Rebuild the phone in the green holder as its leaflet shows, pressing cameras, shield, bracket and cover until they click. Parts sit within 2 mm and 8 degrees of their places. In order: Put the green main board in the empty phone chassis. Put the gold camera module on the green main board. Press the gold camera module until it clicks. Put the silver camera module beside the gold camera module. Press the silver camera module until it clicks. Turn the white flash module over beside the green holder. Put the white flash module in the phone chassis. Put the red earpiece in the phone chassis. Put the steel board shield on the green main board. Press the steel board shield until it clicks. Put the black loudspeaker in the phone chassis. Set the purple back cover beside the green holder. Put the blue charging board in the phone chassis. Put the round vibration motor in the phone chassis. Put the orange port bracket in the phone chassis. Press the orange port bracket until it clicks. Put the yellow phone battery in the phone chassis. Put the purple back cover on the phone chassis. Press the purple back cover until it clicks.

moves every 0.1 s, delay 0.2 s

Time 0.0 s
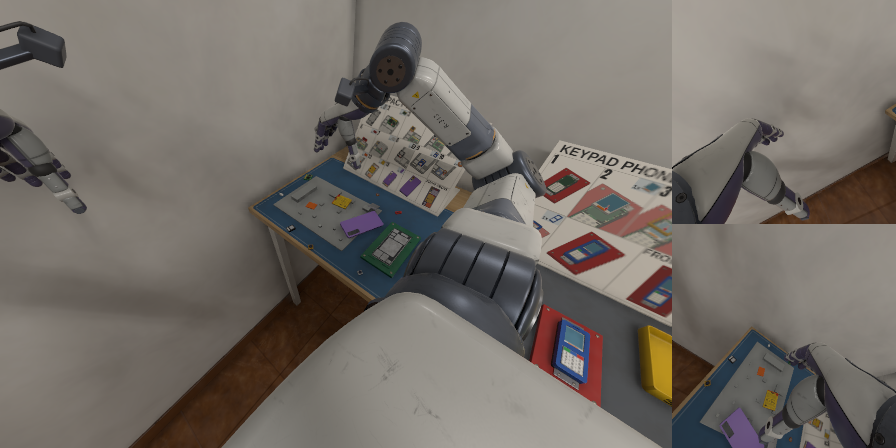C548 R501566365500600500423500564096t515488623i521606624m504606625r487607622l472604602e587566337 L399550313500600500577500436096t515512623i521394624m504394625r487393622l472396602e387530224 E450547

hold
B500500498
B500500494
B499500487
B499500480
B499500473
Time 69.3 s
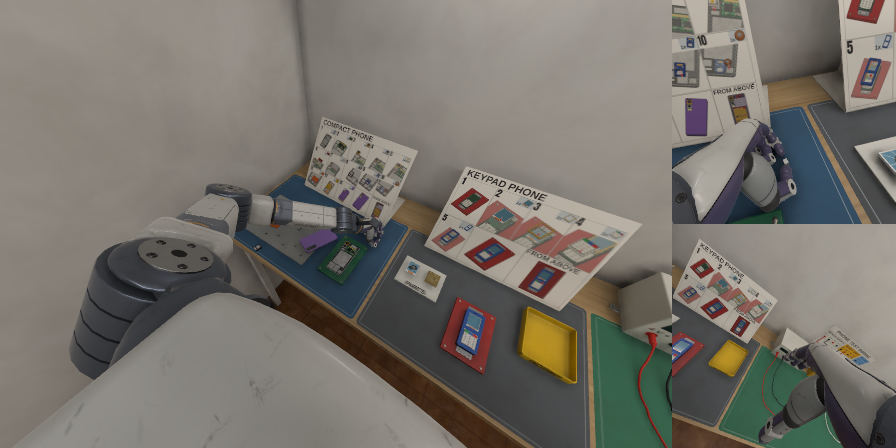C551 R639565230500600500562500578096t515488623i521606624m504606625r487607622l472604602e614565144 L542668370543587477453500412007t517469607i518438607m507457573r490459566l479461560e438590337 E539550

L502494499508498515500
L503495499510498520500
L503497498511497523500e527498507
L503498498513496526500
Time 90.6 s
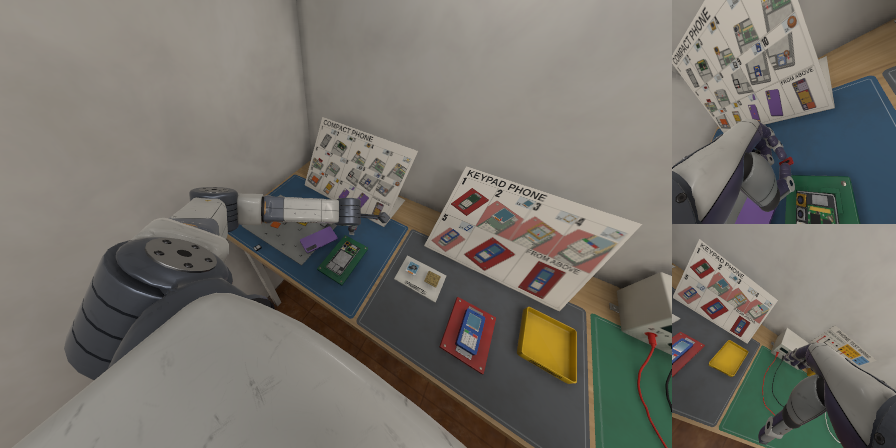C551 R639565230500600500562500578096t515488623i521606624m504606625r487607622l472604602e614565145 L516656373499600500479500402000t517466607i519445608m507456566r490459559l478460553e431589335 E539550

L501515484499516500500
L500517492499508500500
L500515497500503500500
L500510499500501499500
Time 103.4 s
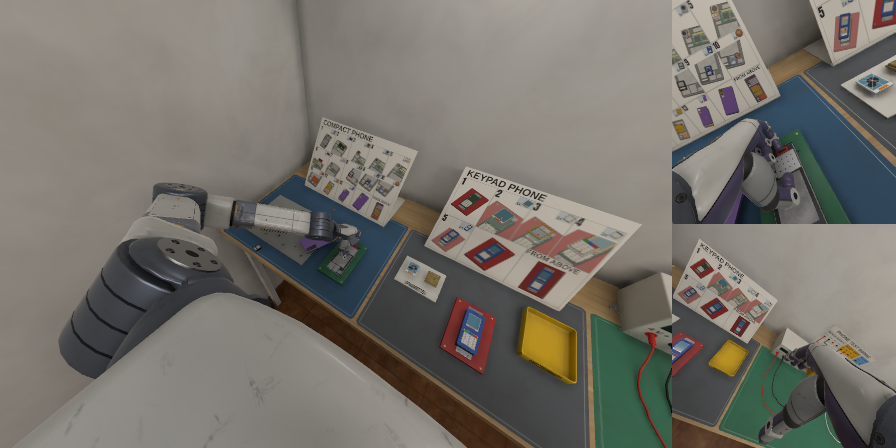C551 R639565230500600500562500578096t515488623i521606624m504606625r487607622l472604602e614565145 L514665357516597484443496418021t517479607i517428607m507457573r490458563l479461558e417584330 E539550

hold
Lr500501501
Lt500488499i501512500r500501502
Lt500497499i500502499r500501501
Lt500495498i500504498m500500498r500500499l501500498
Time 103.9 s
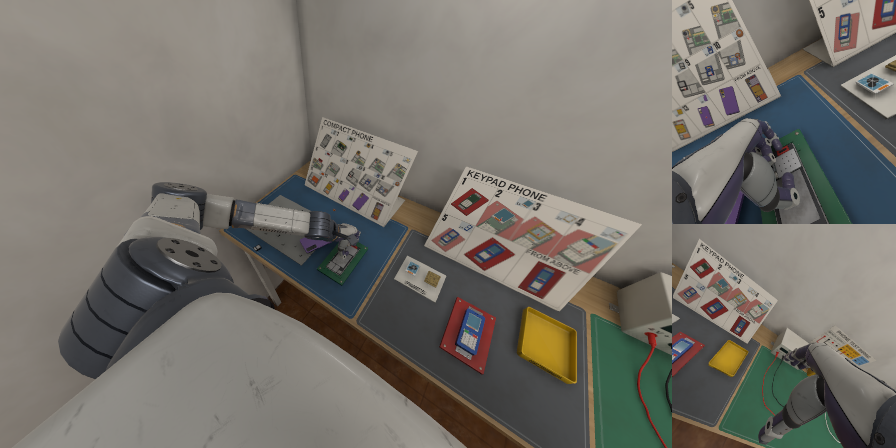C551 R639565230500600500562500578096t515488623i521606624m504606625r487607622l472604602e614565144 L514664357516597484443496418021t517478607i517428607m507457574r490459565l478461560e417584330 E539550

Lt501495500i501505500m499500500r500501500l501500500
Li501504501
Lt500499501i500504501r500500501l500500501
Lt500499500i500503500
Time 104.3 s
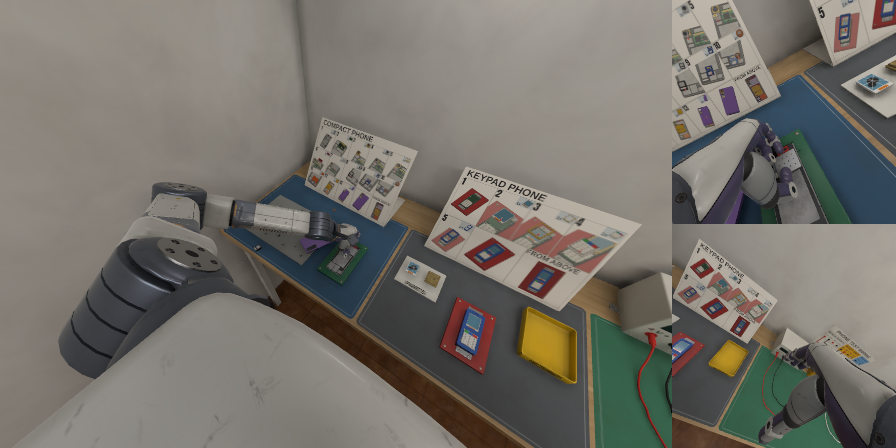C551 R639565230500600500562500578096t515488623i521606624m504606625r487607622l472604602e614565144 L514664357516597484443496418009t517470606i518436607m506457573r490460565l479461559e417584330 E539550

hold
Li500501500
L500501500t501498499i501504499m500499499r500500499l500500499
L501504499t500499500i500501500m500499500r501500500l501500500
L501506499t500498499i500503499r500500499l500500499
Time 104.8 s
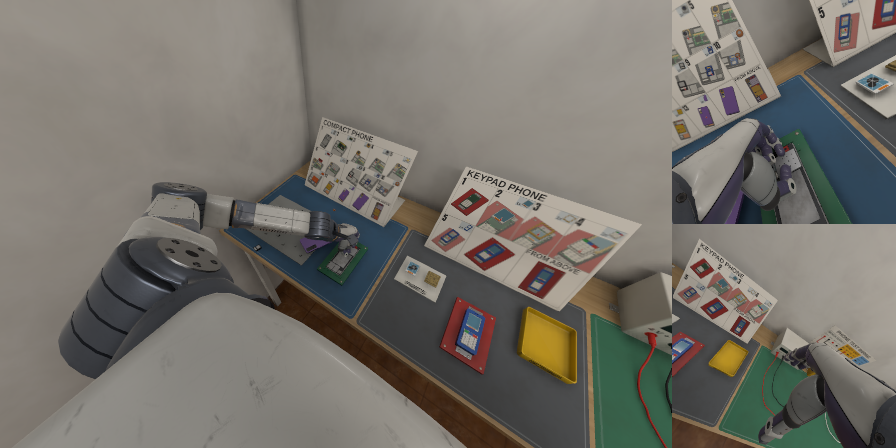C551 R639565230500600500562500578096t515488623i521606624m504606625r487607622l472604602e614565144 L514664357516597484443496418005t517468606i518439608m506457574r490460566l479461560e417584330 E539550

L501507499t500500501i500499501r500500501l500500501
L501508499
L500509498t500501501
L500511498i499497502
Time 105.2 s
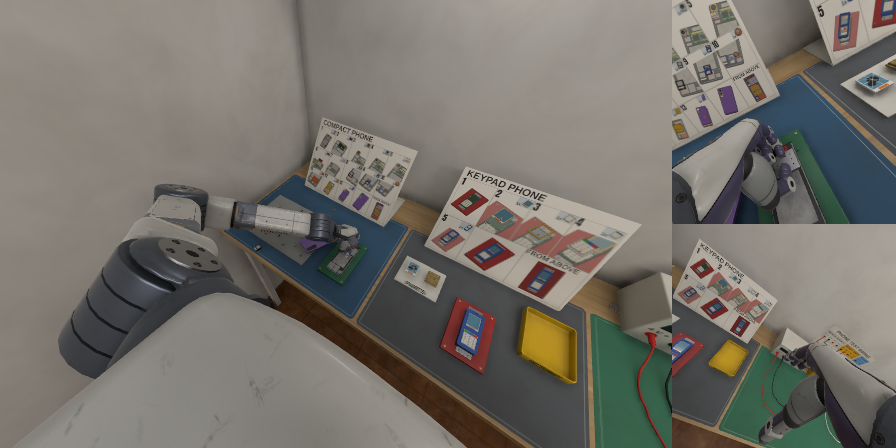C551 R639565230500600500562500578096t515488623i521606624m504606625r487607622l472604602e614565145 L515666357517597484443497418002t518466605i519441606m506456574r490460566l479461559e418585330 E539550

L500511498
L500511497t499502502i498496503
L500511497t500502503
Li499496504
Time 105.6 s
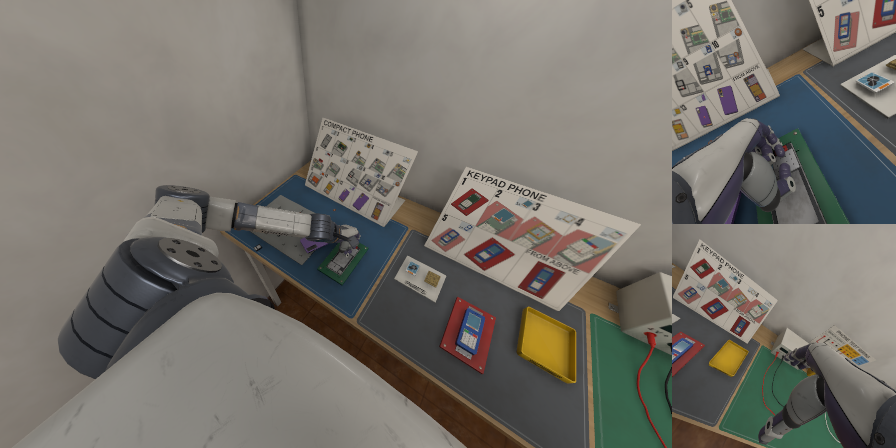C551 R640565230500600500562500578096t515488623i521606624m504606625r487607622l472604602e614565145 L515666357517597485443497418002t517466605i519441606m506456574r490460566l478461560e418585331 E539550

Li498496505
Lt500503504i498495505
Li498495505
L501500500t500512504i497484504
L501499499t500515504i497482504
L498492499t500515503i497483502
L491479498500501501500t500507500i499493500
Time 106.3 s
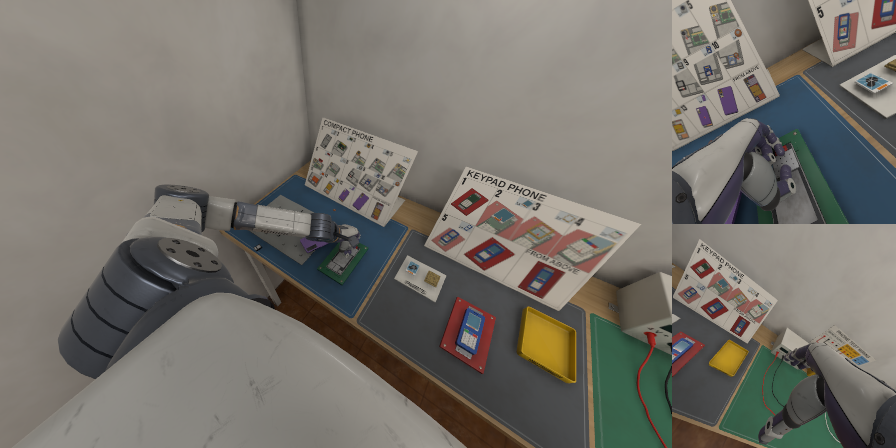C551 R639565230500600500562500578096t515488623i521606624m504606625r487607622l472604602e614565145 L515665357517597484443497418012t517472608i517433609m506456574r490460566l478461560e418585331 E539550

L477473500501502501500t499498498i500502499
L459481501502503502500t500495497i501507498
L446492502503504503500i501507498
L442498503503504503500
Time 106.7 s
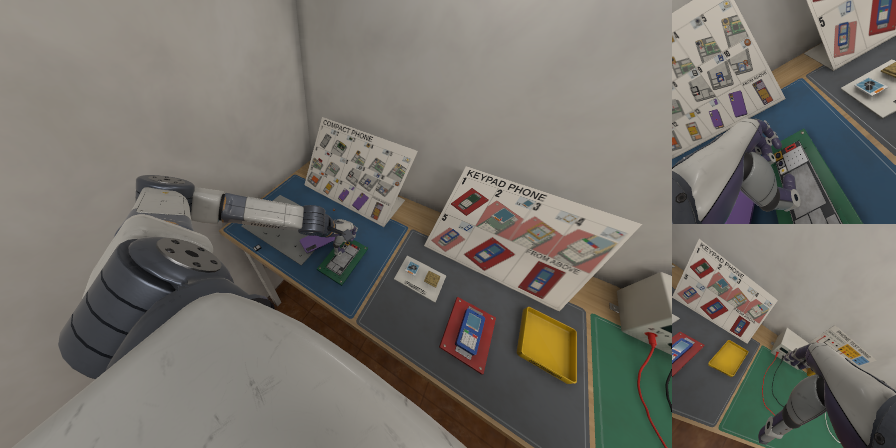C551 R639565230500600500562500578096t515488623i521606624m504606625r487607622l472604602e614565145 L508657356515598485441497419024t517479608i516424609m506456574r490460566l478461560e413579330 E539550

L441500503503505503500
L441500503503505503500
L442500503503504503500
L441500503503504503500
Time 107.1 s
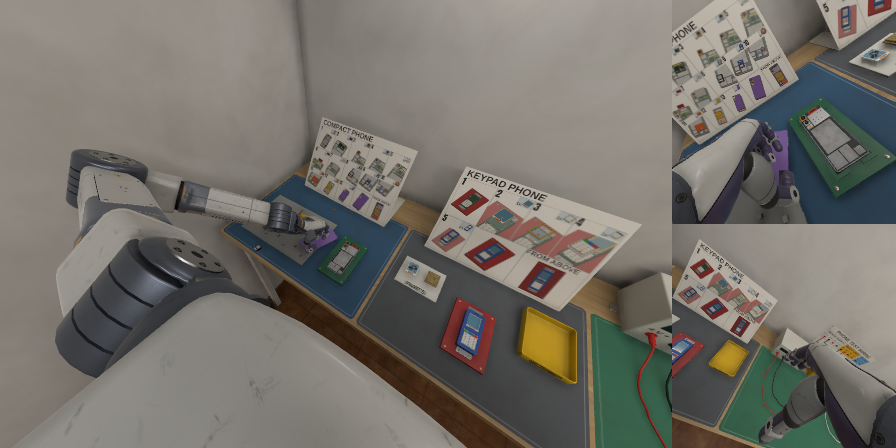C551 R639565230500600500562500578096t515488623i521606624m504606625r487607622l472604602e614565144 L483656357510599489436498423018t517476606i517430608m506456574r490460566l478461560e400562325 E539550

L443500503503504503500
L446500503504504503500
L450500502503504503500
L456500502502503502500
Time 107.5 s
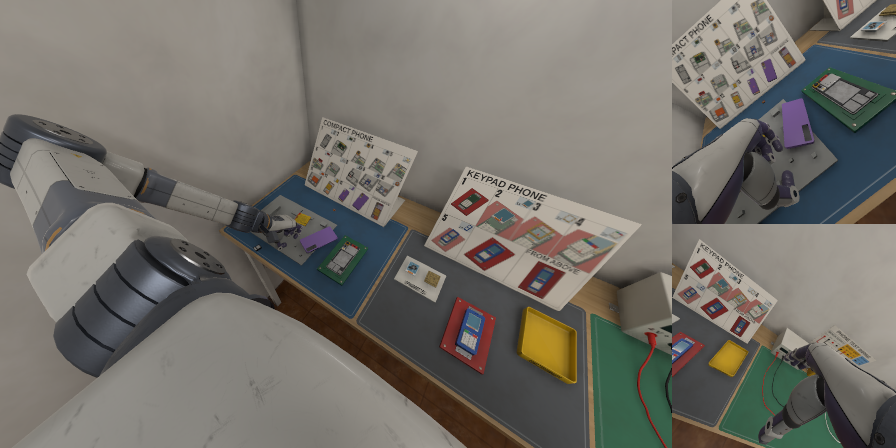C551 R639565230500600500562500578096t515488623i521606624m504606625r487607622l472604602e614565145 L459656359505600494432499427018t517476606i517430608m506456574r490460566l478461560e394546319 E539550

L460501501502503502500
L464503501503503502500
L464508501503502502500
L471513501502502501500
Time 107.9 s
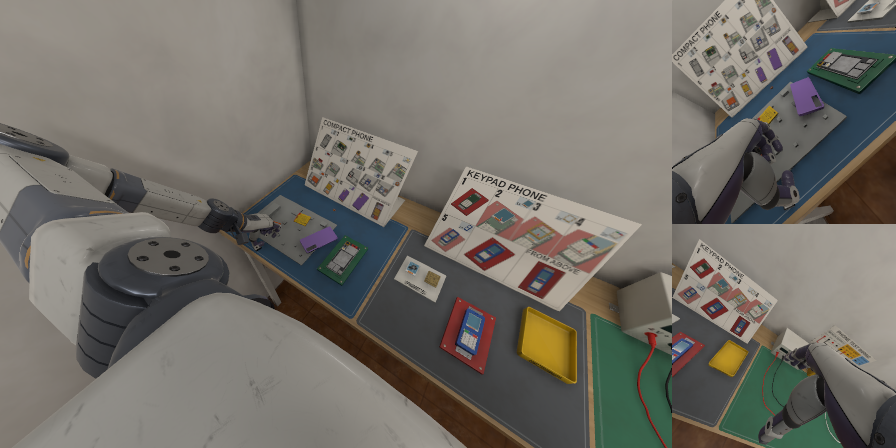C551 R639565230500600500562500578096t515488623i521606624m504606625r487607622l472604602e614565145 L440656360501600498428499430018t517476606i517430608m506456574r490460566l478461560e388542311 E539550

L483518500
L493519500
L499516501
L501510501
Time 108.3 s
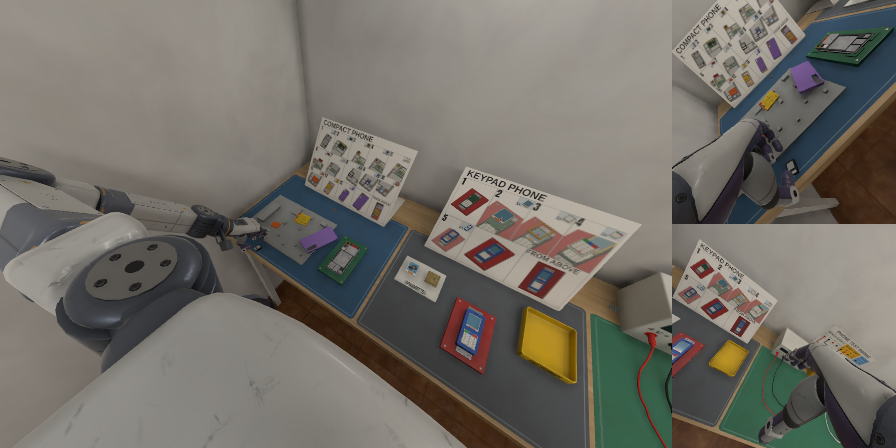C551 R639565230500600500562500578096t515488623i521606624m504606625r487607622l472604602e614565145 L430662360500600500427500432018t517476606i517430608m506456574r490460567l478461560e384548304 E539550

hold
hold
hold
L498503502
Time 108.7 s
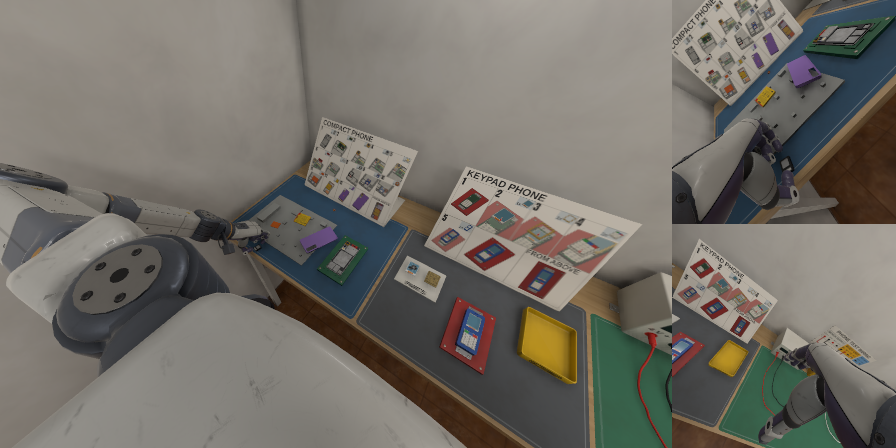C551 R639565230500600500562500578096t515488623i521606624m504606625r487607622l472604602e614565144 L430665361500600500427500432018t517476606i517430608m506456574r490460566l478461560e384553304 E539550

L497506503500501500500
L498507503e505500510
L498507502e508496516
L498507502e507497513
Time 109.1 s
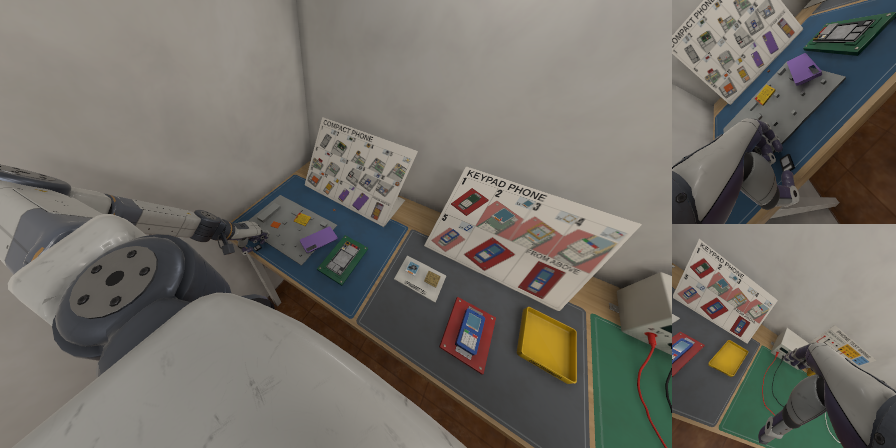C551 R639565230500600500562500578096t515488623i521606624m504606625r487607622l472604602e614565145 L429667361500600500426500433018t517476606i517430608m506456574r490460566l478461560e384554304 E539550

L500505501e505499509
hold
hold
hold
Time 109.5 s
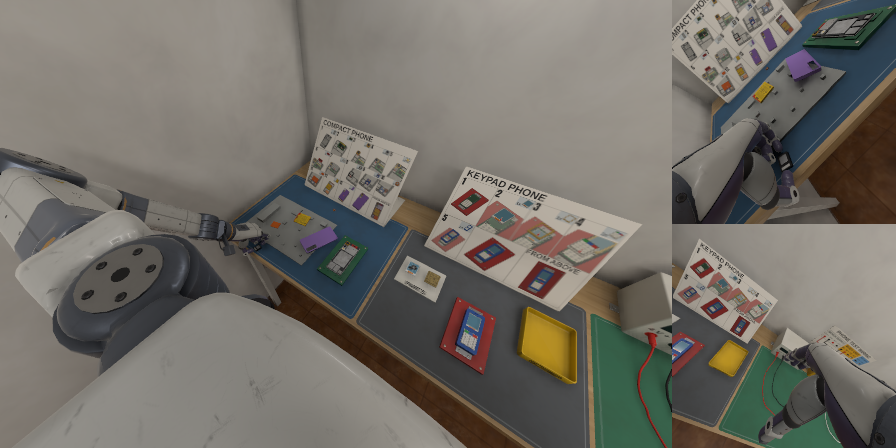C551 R639565230500600500562500578096t515488623i521606624m504606625r487607622l472604602e614565144 L429669362500600500426500433018t517476606i517430608m506456574r490460566l478461560e387553309 E539550

Lt500498500i501505500
hold
Lt500498500i501505500
Lt500497500i500505500
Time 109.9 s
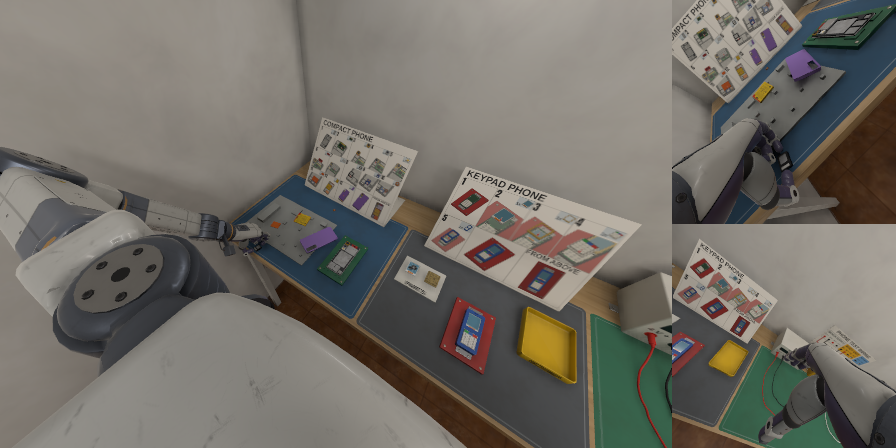C551 R639565230500600500562500578096t515488623i521606624m504606625r487607622l472604602e614565145 L429669362500600500426500433016t517475606i517432608m506456574r490460566l478461560e387553310 E539550

Lt500497500i500505500
Lt500497500i500505500
Lt500501500i500501500
Lt500499499i500503498m500500499r500500498l500500499
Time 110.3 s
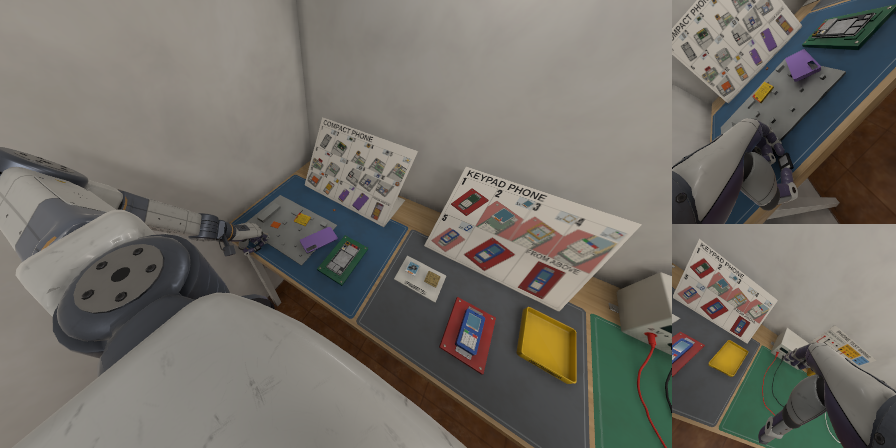C551 R639565230500600500562500578096t515488623i521606624m504606625r487607622l472604602e614565145 L429669362500600500426500433011t517472607i518437609m506456574r490460566l478461560e387553310 E539550

Lt501497498i501504497m500500497r500500497l501500497
L500495500
L500487500t500496498i501505498m500500497r500500497l501499497
L503477498m500500497r500500497l501500497
L509470497500499500500m500500497r500500497
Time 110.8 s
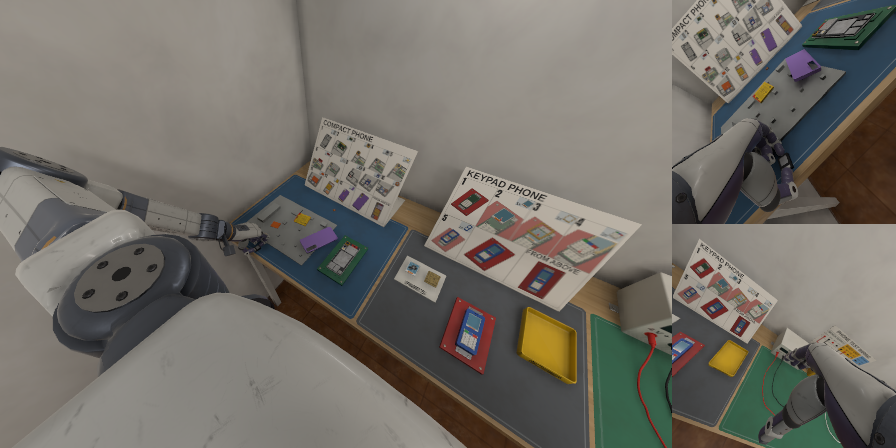C551 R639565230500600500562500578096t515488623i521606624m504606625r487607622l472604602e614565144 L429669362500600500426500433010t518472607i518437608m506456571r490460564l479461558e387552309 E539550

L526474493500497501500m500500497r500500497l500500498
L543484489500496500500
L554493487500495500500m501500497r500499498l500499498e502509505
L556499486500495500500e506515513
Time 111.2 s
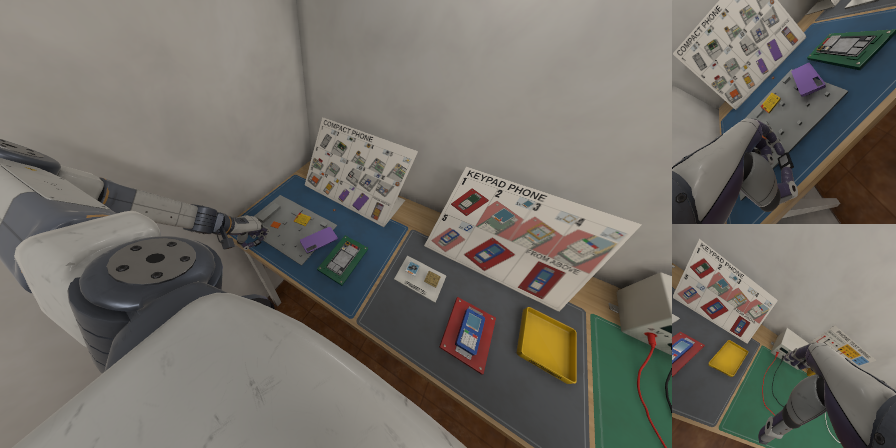C551 R639565230500600500562500578096t515488623i521606624m504606625r487607622l472604602e614565145 L434658360499600500428500431010t518471607i518436608m506456568r490460561l479461555e386544307 E539550

L556500485500495500500e512514522
L555500485500495499500m500499499r499499499l500499499e519513528
L556500484500494499500
L555500484500494500500
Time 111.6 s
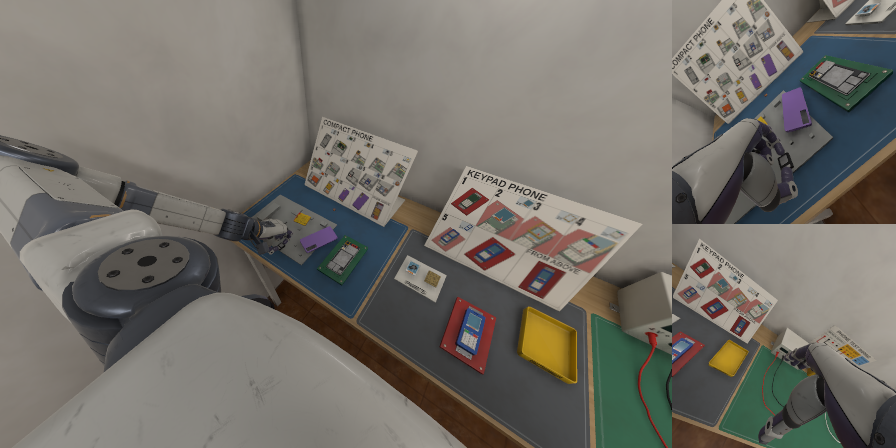C551 R639565230500600500562500578096t515488623i521606624m504606625r487607622l472604602e614565145 L457656354499600500433500426010t518471607i518436608m507456565r491459559l479460553e389548312 E539550

L553500486500495500500
L548501487500496500500e538515534
L541503488500496500500
L536505490500497500500
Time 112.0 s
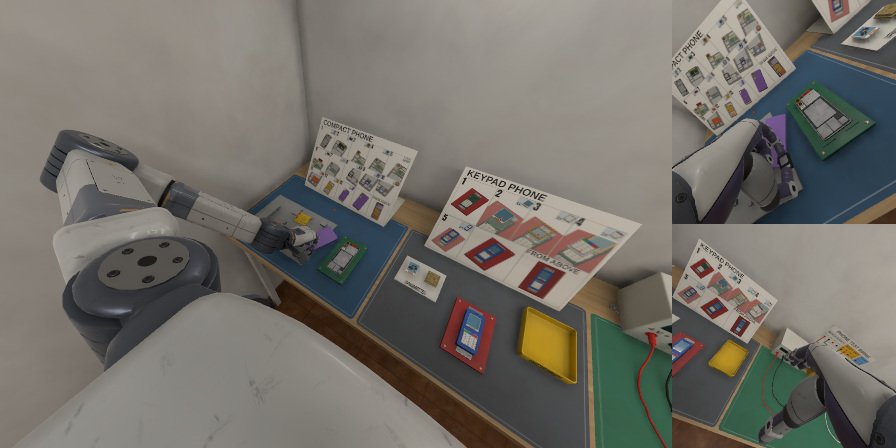C551 R639565230500600500562500578096t515488623i521606624m504606625r487607622l472604602e614565145 L480656348500600500439500421010t518471607i518436608m507455564r490459558l479459552e401555327 E539550

L525511492500498500500
L514515496
L505515499
L501512499
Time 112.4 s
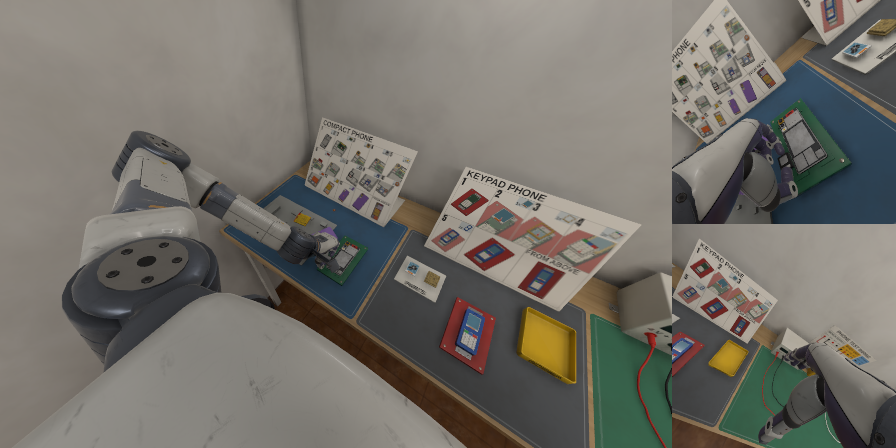C551 R639566230500600500562500578096t515488623i521606624m504606625r487607622l472604602e614565144 L495659343500600500443500418010t518471607i518436608m507455564r490459558l479459552e415562337 E539550

L500507500
hold
hold
hold
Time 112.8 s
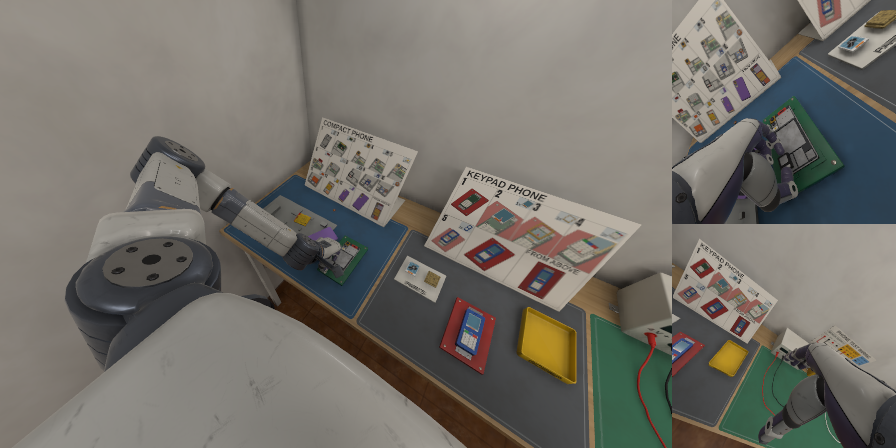C551 R639566230500600500562500578096t515488623i521606624m504606625r487607622l472604602e614565144 L497664343500600500443500418010t518471607i518436608m507455564r490459558l479459552e419565338 E539550

hold
L500501500
L501502499
L501503499499500499500
hold
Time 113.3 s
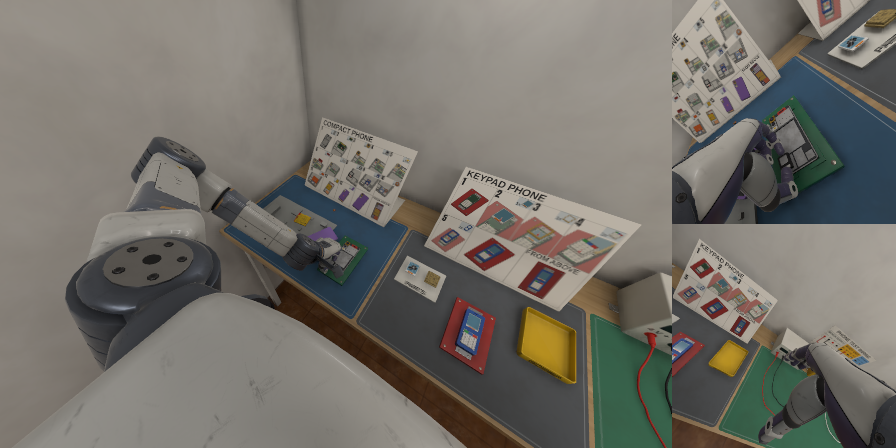C551 R639566230500600500562500578096t515488623i521606624m504606625r487607622l472604602e614565144 L497665343500600500443500418010t518471607i518436608m507455564r490459558l479459552e419565339 E539550

L500502500
L500503500
L500503500
L500502500
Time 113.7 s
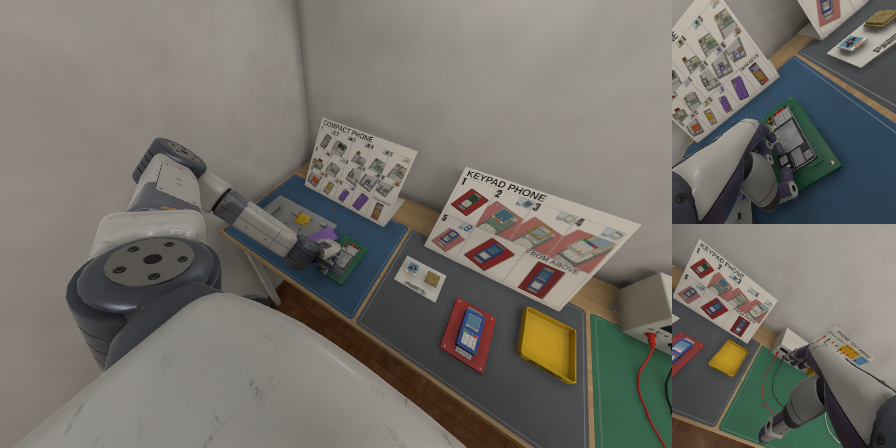C551 R639566230500600500562500578096t515488623i521606624m504606625r487607622l472604602e614565144 L497666343501600499443500418010t518471607i518436608m507455564r490459558l479459552e419566339 E539550

hold
L500501500
hold
hold
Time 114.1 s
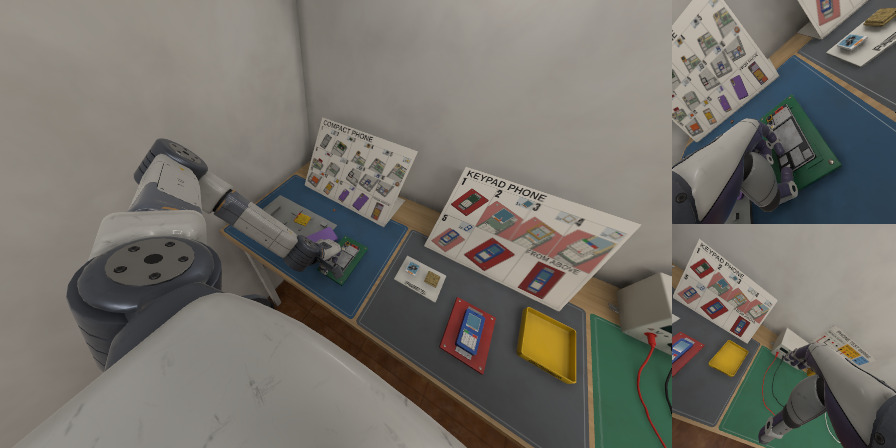C551 R639566230500600500562500578096t515488623i521606624m504606625r487607622l472604602e614565145 L497666343501600499443500418010t518471607i518436608m507455564r490459558l479459552e419566339 E539550

Lt499499499i500504499
Lt500499500i500501500
Lt500502500i500498500
Lt500504500i500496500
Lt500505500i500495500
Lt500502500i500496500m500501504r500500502l500501502
Lm500501507r500502503l501502503
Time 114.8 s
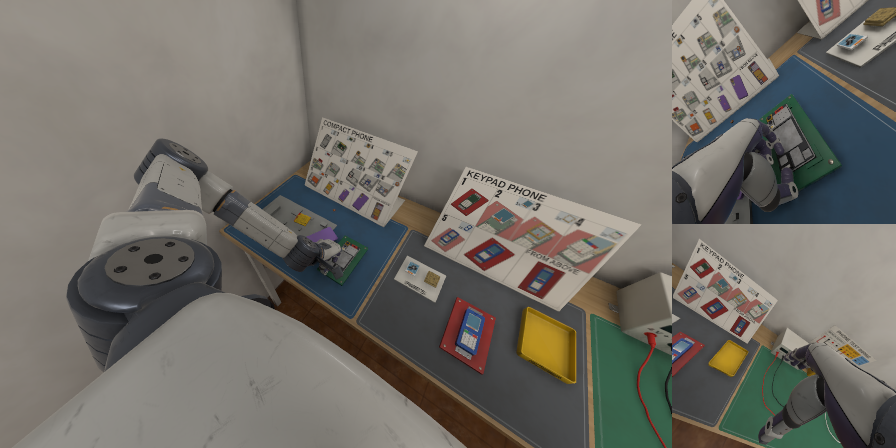C551 R639566230500600500562500578096t515488623i521606624m504606625r487607622l472604602e614565145 L497666343501600499443500418013t518473607i518435608m507455564r490459558l479459552e419566339 E539550

Li499499499m500501507r500501506l501503503
L500499500m500500505l501502503
L500497500t499500500m499500503l500500502
L500495500r500500502l500500502
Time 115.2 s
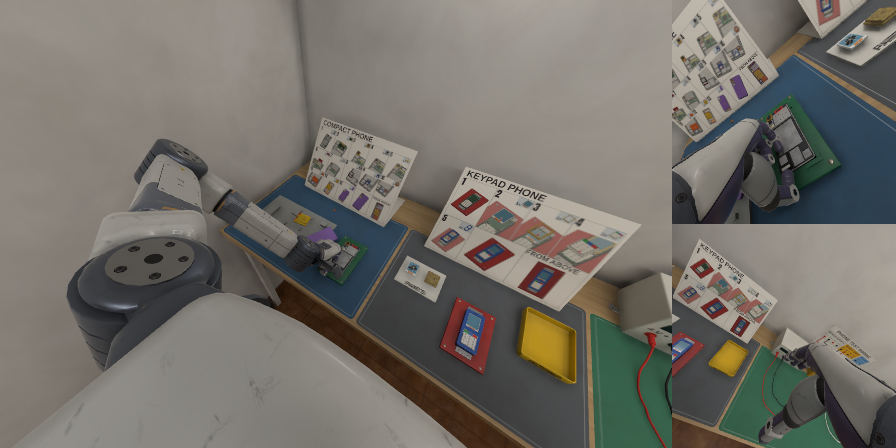C551 R639566230500600500562500578096t515488623i521606624m504606625r487607622l472604602e614565145 L497666343501600499443500418017t518475607i517431608m507456570r490460561l479461555e419566339 E539550

L500494500m500500502r500500502
L500496500m500500501l500500502
hold
hold
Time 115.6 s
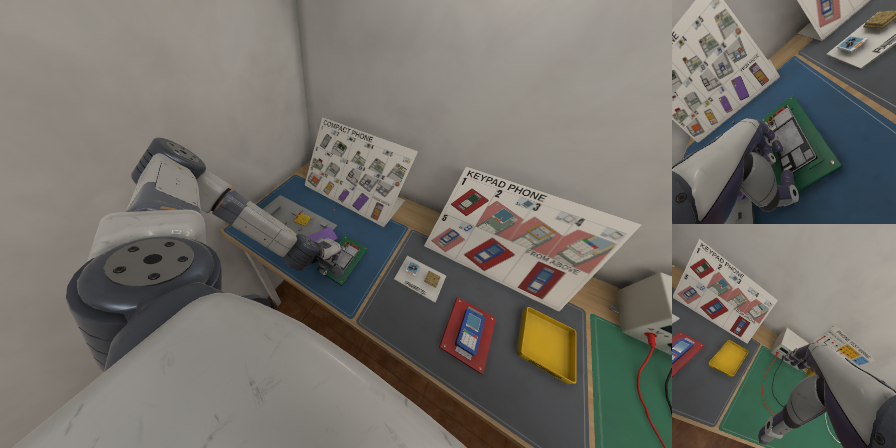C551 R639566230500600500562500578096t515488623i521606624m504606625r487607622l472604602e614565144 L497665343501600499443500418017t517475607i517431607m506456574r490460565l479462558e419565338 E539550

L500495500t500505499i500495500
L500490500t499510501i499490501
L500490500
L500492500
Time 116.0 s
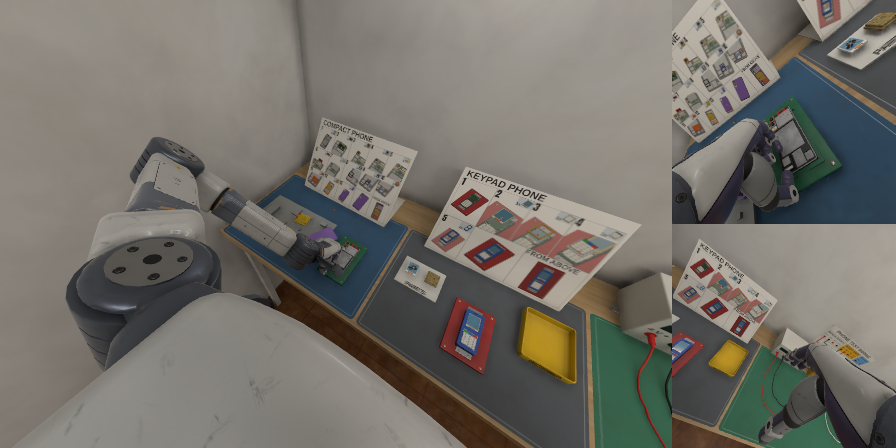C551 R639566230500600500562500578096t515488623i521606624m504606625r487607622l472604602e614565144 L497664342501600499443500418018t517476607i517430607m506456574r490460566l478461559e418565338 E539550

hold
hold
hold
L500500500t500501501i500499502m500500501
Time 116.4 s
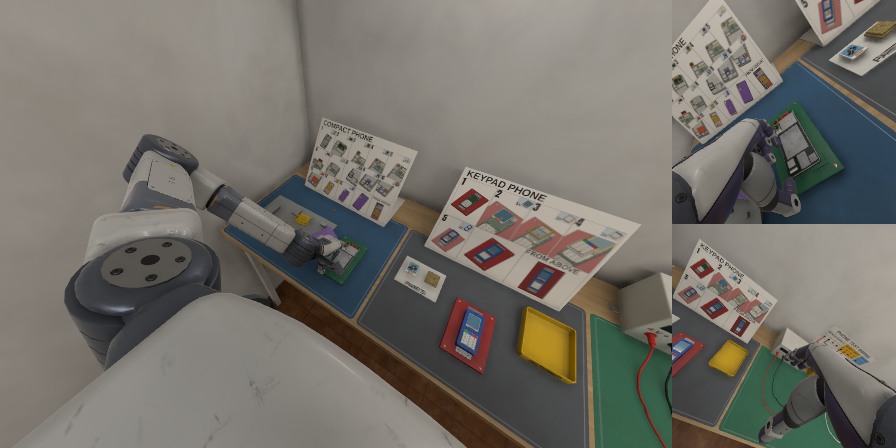C551 R639566230500600500562500578096t515488623i521606624m504606625r487607622l472604602e614565145 L497660343501600499443500418031t516485608i516421608m506456574r490460566l478461559e417563338 E539550

Lt501504508i500493510m500499512
Lt501513514i502484515m499486535
Lt500521514i506478513m499463547
Lt498521507i505482505m500443537
Lt501514501i506492500m501451516
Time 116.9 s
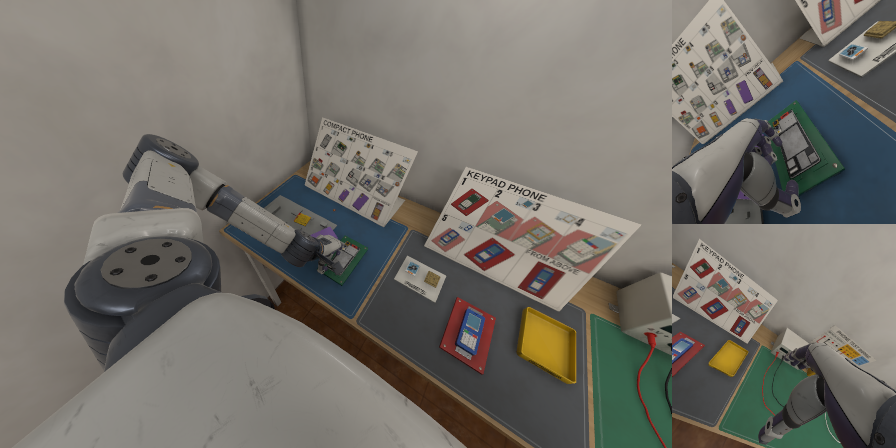C551 R639566230500600500562500578096t515488623i521606624m504606625r487607622l472604602e614565145 L497660342501600499443500418041t517490616i516412619m506456589r490460566l478461559e417563338 E539550

Lt499506499i503498499m501471502
Lt499503500m501489499
hold
hold
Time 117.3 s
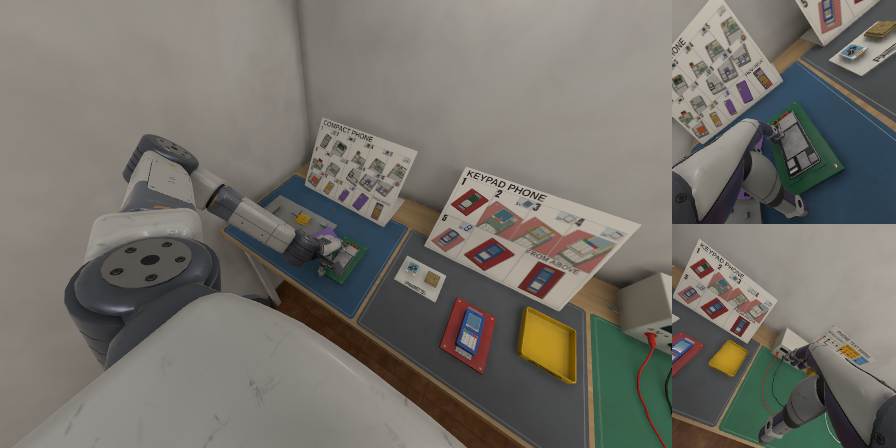C551 R639566230500600500562500578096t515488623i521606624m504606625r487607622l472604602e614565144 L497660342501600499443500418096t517511623i523398626m506397625r490460566l478461559e417563338 E539550

hold
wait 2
L500493501500501500500t500485502i501508500m500511500
L499487502500504500500t500483502i501509500m500512500
L497487506499513501500m500512500
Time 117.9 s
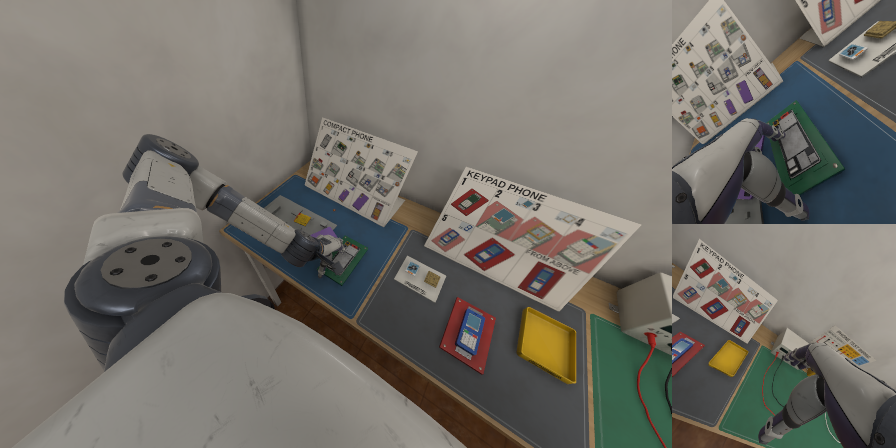C551 R639566230500600500562500578096t515488623i521606624m504606625r487607622l472604602e614565144 L497660342501600499443500418096t515512623i523398626m506394625r490460566l478461559e417563338 E539550

L496492510498522502500t500491499i500508499m500512500e487481495
L495496513497528502500t500492499i500510499m500512500
L495499514497530502500t500496500i500509500m500506500
L496500513498527501500t500496500m500505500
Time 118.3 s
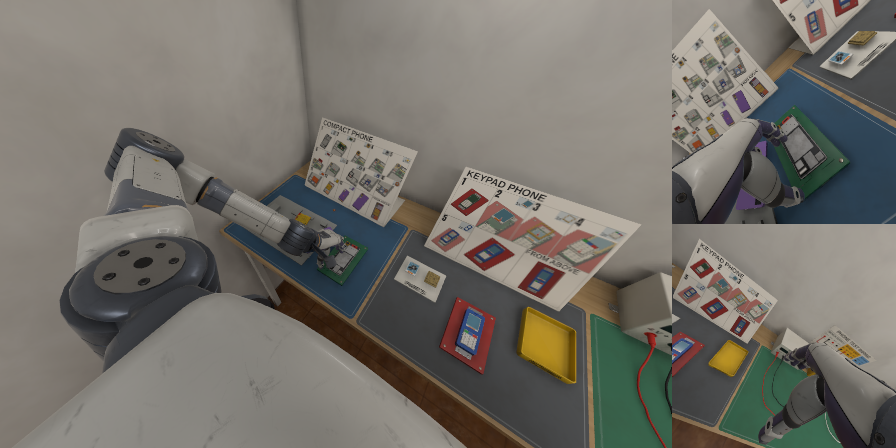C551 R639566230500600500562500578096t515488623i521606624m504606625r487607622l472604602e614565145 L496656345499600498429498429071t515495625i524409626m506409625r490460566l478461559e412558336 E539550

L497499510499520500500t500495500i500501500m500502500
L498499507499515501500t500498500i500501500
L498500506499513502500t500497500i500503500m500502500
L497500506499513502500t500501500i500501500m500501500
